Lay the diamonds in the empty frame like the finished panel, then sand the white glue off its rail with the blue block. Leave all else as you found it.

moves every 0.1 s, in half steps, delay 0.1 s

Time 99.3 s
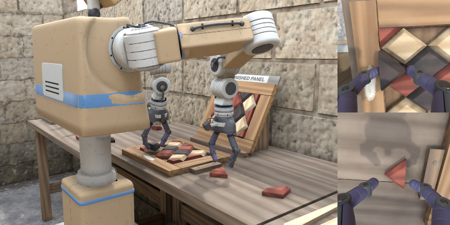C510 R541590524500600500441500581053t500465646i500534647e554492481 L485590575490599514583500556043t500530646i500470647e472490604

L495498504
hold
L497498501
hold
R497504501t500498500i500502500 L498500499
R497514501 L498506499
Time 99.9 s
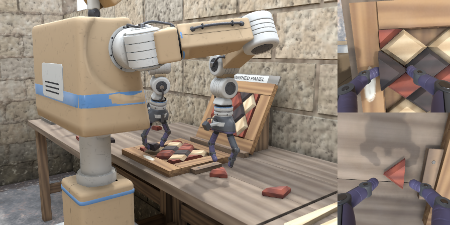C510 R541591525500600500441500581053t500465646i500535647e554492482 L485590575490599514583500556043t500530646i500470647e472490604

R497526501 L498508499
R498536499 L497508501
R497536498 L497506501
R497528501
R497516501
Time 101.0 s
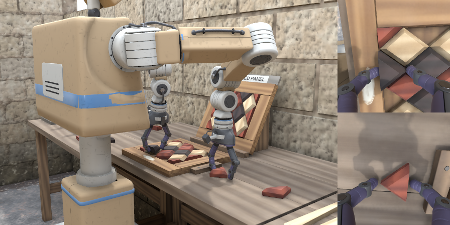C510 R541600525500600500441500581050t500467646i500533647e554499483 L485593575490599514583500556044t500530646i500470647e473492604

R496498499t500506500i500495500 Lt500504500i500496500
Rt500506500i500495500 Lt500506500i500494500
Rt500506500i500495500 Lt500507500
Rt500502499i500496499 Lt500507501
R497498501 Lt500507501
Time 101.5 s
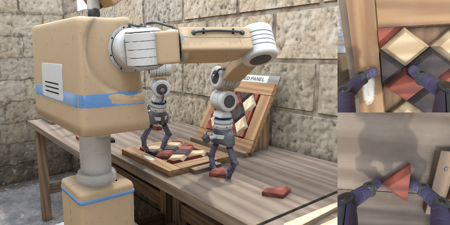C510 R541600525500600500441500581043t500471646i500531647e554499483 L485592575490599514583500556053t500534645i500464647e473492604

R497494501 Lt500507501
R497488501 L498496503t500508501
R499474502 L498490503
R499454502 L496482502t500506501
R492444504500496500500 L486478510498498499500t500499500
R482448509500486500500 L473480525497496498500t500496500
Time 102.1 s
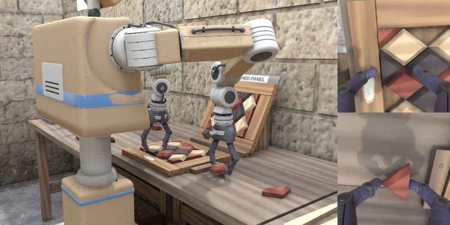C510 R541594525500600500441500581043t500471646i500530647e554494482 L485590575490599514583500556062t500542647i500464647e472490605

R463460526500468500500 L453484548495492497500
R443476544498448499500 L431486572492488494500t500497500
R424488557498432499500e471486582 L417490589488486492500e423486622
R414494565500422500500e462490590 L411494594488486492500
R414498565500418500500e455498590 L411496591490486490500
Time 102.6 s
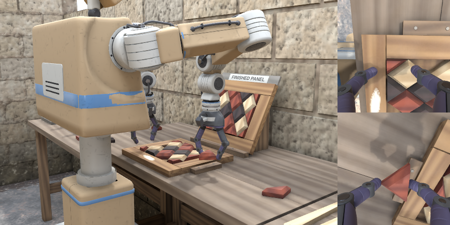C510 R528587535501600500413501549043t500471646i500530647e548489498 L469587592495600506577500563057t500537646i500464647e456486632

R411502565499416502500e447502592 L409498593490484490500
R411504565499416502500e440500587 L411500591490484490500
R411508565502416501500 L409504593490484490500e291536585
R418508560502422501500 L409506593490484490500e268550552
R425508553502430501500 L409508593492482490500e264558512
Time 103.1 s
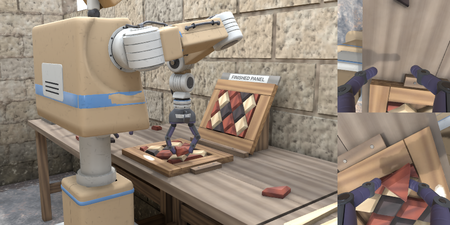C510 R505589553500600499403500475043t500471646i500530647e532489520 L446588617505600495568500573057t500537646i500464647e406493655

R445506538502446501500 L414508586492484490500e290552474
R469504520502468501500 L424506576494486491500
R491502506502486501500 L444504554497490493500
L467502533498494496500
R501498498 L485500514
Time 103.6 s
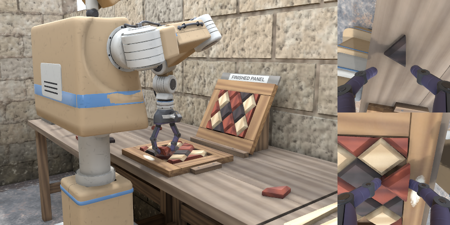C510 R495590560500600500418500443043t500471646i500530647e525490526 L427590636514598490559500581057t500537646i500464647e368503647

hold
hold
R498496496501500498500
hold
hold
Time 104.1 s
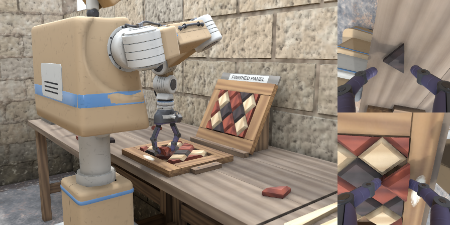C510 R495590561500600500418500443043t500471646i500530647e524490526 L426590637514598489558500581057t500537646i500464647e367503646

hold
hold
R502500494 L502496494
hold
L502496497
hold
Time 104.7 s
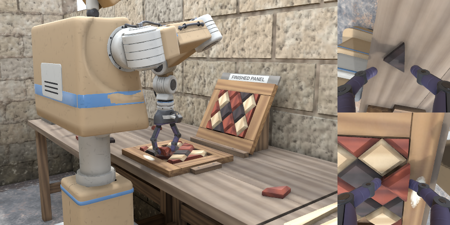C510 R495591560500600500418500443043t500471646i500530647e525490526 L427590637514598490558500581057t500537646i500464647e368503647

hold
R501500498 L501508496
R503504499500498500500 L501522496
R501508498 L499532497
R499506497 L498536496
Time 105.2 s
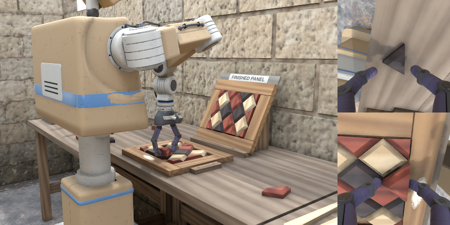C510 R495592560500600500418500443043t500471646i500530647e524491526 L427595637514598489558501581057t500537646i500464647e369503647

R499502497 L499530497501498498500
L499522497
hold
L498500496
hold
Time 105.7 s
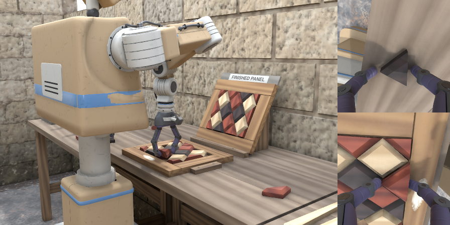C510 R495592560500600500418500443043t500471646i500530647e524491527 L427600637514598490558500582057t500537646i500464647e371504648

hold
Rt500502500i500497500 Lt500495500i500505500
Rt500501500i500499500
Rt500499500i500501500 Lt500494500
Rt500497500i500503500 Lt500494500i500505500
Rt500494500i500505500 Lt500494500i500505500
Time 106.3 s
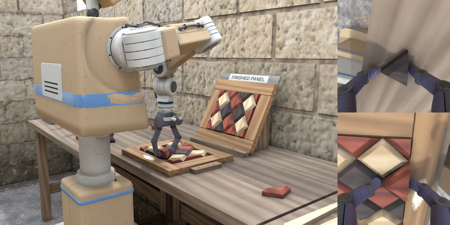C510 R495592560500600500418500443045t500470646i500532647e524491527 L427600637514598490558500582048t500532647i500468647e370504648

Rt500493500i500505500 Lt500494499i500505500
Rt500492500i500502500 Lt500497499i500503499
Rt500493500 Li500504499
Rt500493500
R499496497 L501492498
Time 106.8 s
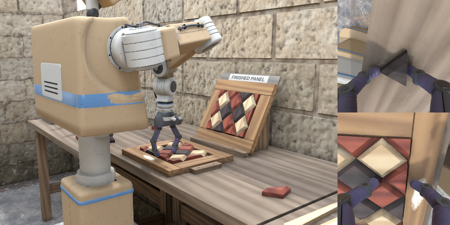C510 R495592560500600500418500443056t500463646i500536647e524491527 L427600637514598490558500582043t500529646i500469646e370504648

R499494497 L501484498
R499486497t500501501 L501466496
R503480492500504500500t500503501 L502450494
R518480478500514500500t500503500 L511448491502502501500
R538484458498526499500 L528456480502504501500
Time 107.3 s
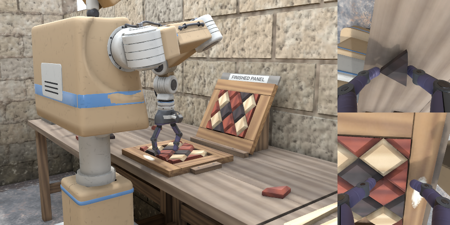C510 R496590560500600500417500445057t500462646i500536647e527489525 L427593637515598490558500582043t500529646i500469646e369503647

R566486436496546499500t500501500 L559470463500506500500
R587488416494560498500 L584480448499510502500
R598492403494568498500 L602488436499512502500
R602494398493572500500e569494399 L611490430500512500500
R603494396493574500500e561496389 L615492428499512497500
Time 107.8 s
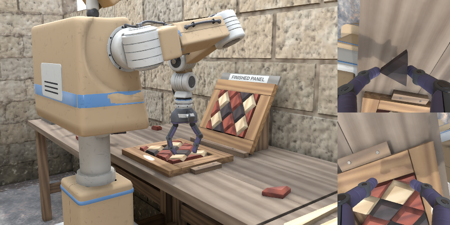C510 R517587540500600496400500490055t500464646i500536647e545488503 L447587625513599489564500577043t500529646i500469646e399497656

R602496398493574500500e549496386 L612494429499512497500
R603500396492574502500 L612496429498512499500
R605502397492574502500 L614498430500512500500
R605504397493574503500 L616500430501512498500
R603506399495572504500 L612502429499512497500e616502437
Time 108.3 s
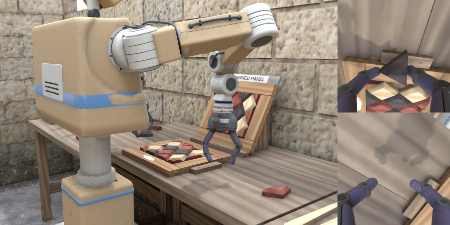C510 R544587514494599492417500556055t500464646i500536647e555489471 L478587607511599488572500570043t500529646i500469646e437496647

R601506399495572504500 L610504432499512497500e605500429
R598506403495570504500 L610504435499512497500
R591506410495564504500 L610506435501512498500
R575504426496554502500 L606504437501510498500
R550500452497538501500 L598504441499510497500
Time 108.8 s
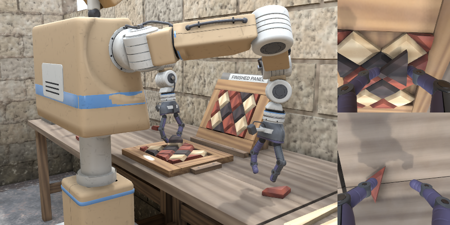C510 R570590488484599495466499594055t500464646i500536647e554493453 L508589589510599487579501561043t500529646i500469646e463498625

R521500476498518499500 L581502453499510497500
R506498492498506499500 L554502471
R498496499 L525500485
L508498496
hold
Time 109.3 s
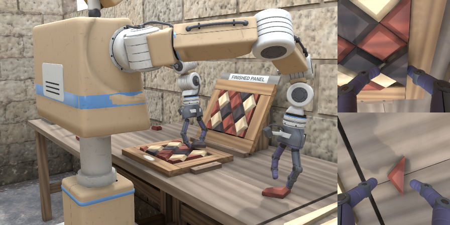C510 R576590483483598496479500598055t500464646i500536647e554494452 L524590579509599486582501557043t500529646i500469646e471500611

hold
hold
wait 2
R493496503 L492498504
R492496504
L493498503
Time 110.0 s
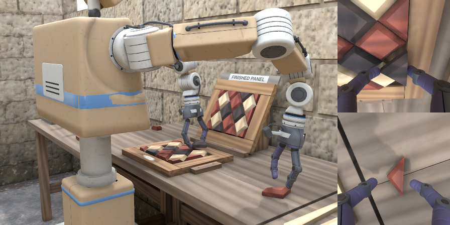C510 R575590483483598496478500598055t500464646i500536647e554494452 L524590580510598486582500557043t500529646i500469646e471500611

L494498501500502500500
hold
hold
R497508501t500502499i500497499 L497502501500498500500
R494520501t500503499i500496499 L497508501
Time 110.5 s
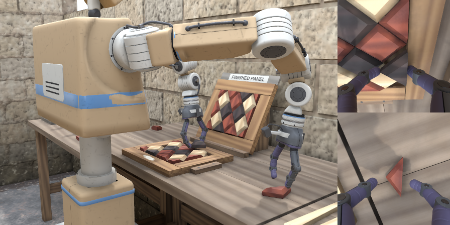C510 R575590484483598496478500598055t500464646i500535647e554494452 L523590580510598486582500557043t500529646i500469646e471500611

R494530501t500502500i500498500 L497510501
R496536502t500502500i500497500e503532514 L497506501
R497530501i500498500e505530511 L497502501
R496520499t500502500i500497500
R496508499
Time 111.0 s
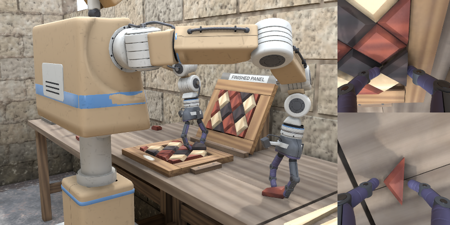C510 R575599484483598496478500598048t500467646i500531646e555500454 L524593580510599486582500557043t500529646i500469646e471502611

R497500501i500501500
hold
hold
Rt500504500i500496500 Lt500498500i500503500
Lt500499500i500501500
Rt500504500 Lt500501500i500499500
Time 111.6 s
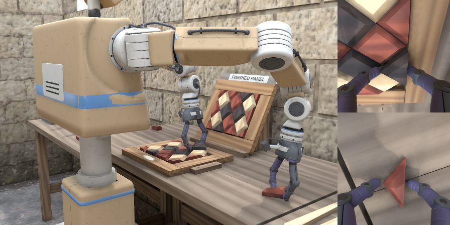C510 R575600484483598496478500598043t500470646i500530646e555500454 L524593580510599486582500557043t500529646i500469647e471502611

Rt500504500i500496500 Lt500503500i500497500
Rt500504500i500496500 Lt500505500i500495500
Rt500504500i500496500 Lt500506500i500494500
Rt500500501i500499500 Li500494500
Rt500501499i500497499
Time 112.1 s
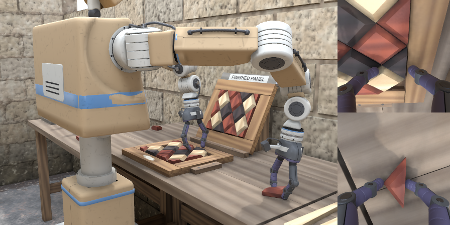C510 R575600484483598496478500598034t500475646i500526646e555500454 L524593580510599486582500557053t500535646i500466647e471502611

Li500495500
R497490501t500503499 L494496501i500494500
R497480501i500497500 L494492501
R497454501 L494484501
R493434503 L495476507500498500500
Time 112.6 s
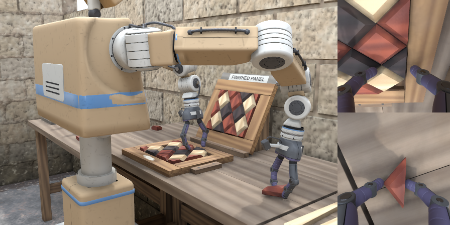C510 R575598484483599496478500598033t500475646i500525646e554498453 L524592580510599486582500557058t500536646i500462646e471501611

R487428513500498500500 L491474528501490498500i500502500
R476436527500496500500 L485480553500482500500i500504500
R458452554499492502500 L479486590500472500500i500504500
R440468577499488502500e506480548 L474490623500462500500i500503500
R425482594500486500500e506478565 L470492639498456499500
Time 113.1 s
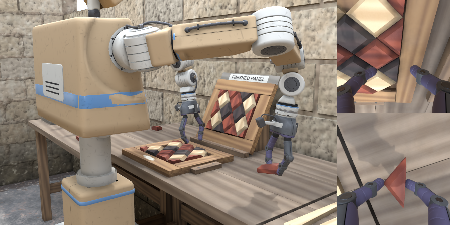C510 R569583492483599495474500597033t500475646i500525647e554491455 L521587594512599488572500570056t500536646i500463646e463498624

R421488601500486500500e504480578 L470496642500454500500
R418494601502486501500 L469500644500454500500
R418498602502486501500 L468504643500454500500
R419500604502486501500 L468506643502454501500
R420502603501486503500 L470508639502454501500
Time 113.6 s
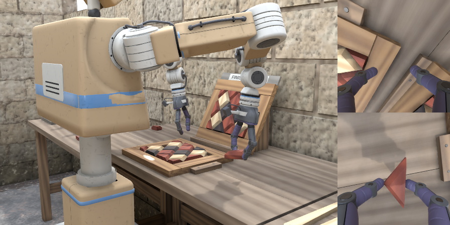C510 R548581519485599493461501592033t500476646i500525647e554489478 L514588633516598493536501593055t500536646i500464646e450500639

R421504601501486503500 L473508624501460498500
R420504603502486501500e461504614 L476506605501466498500
R420506603503486499500 L483504571503476499500
R422506599501486498500 L491500535503488499500
R430506588502486501500 L496498509503496499500
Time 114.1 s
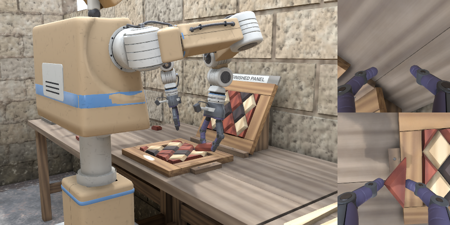C510 R528583546485598491450501587033t500476646i500525647e543491507 L508590661517598498507501600055t500536646i500464646e448503640

R439504575502488501500
R460502550
R479502524503496499500
hold
R499498497
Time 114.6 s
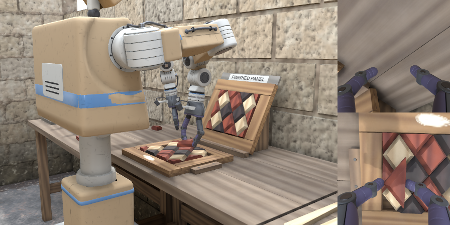C510 R516585561486598490443500582033t500476646i500525647e534493519 L508590662518598499506500600055t500536646i500464646e448503640

hold
hold
hold
hold
L497496493
R501498491 L497496491
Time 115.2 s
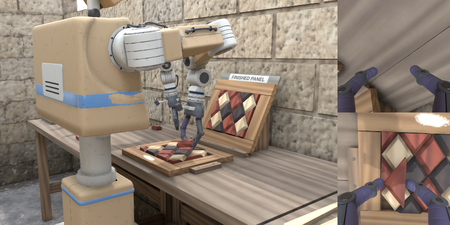C510 R517584561486598490443500582033t500476646i500525647e534493519 L508590662518598499506500600055t500536646i500464646e448503640

L497496491
hold
R499498497
L498496496
B500501500
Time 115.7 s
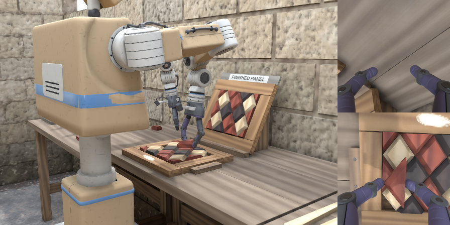C510 R517585561486598490443500582033t500476646i500525647e535493518 L508590661518598499506500600055t500536646i500464646e448503641

B500508500
B500521499
B499537499
R492496504498500499500 B499549499
B499556499
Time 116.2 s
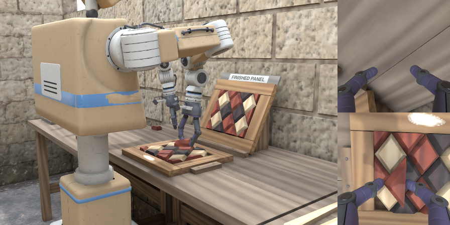C510 R511585569485598491444499583033t500476646i500525647e526493530 L503590669517598500507499600055t500536646i500464646e440503652

B499559499
B499556499
R502498494 B499550499
B499538500
B499525500
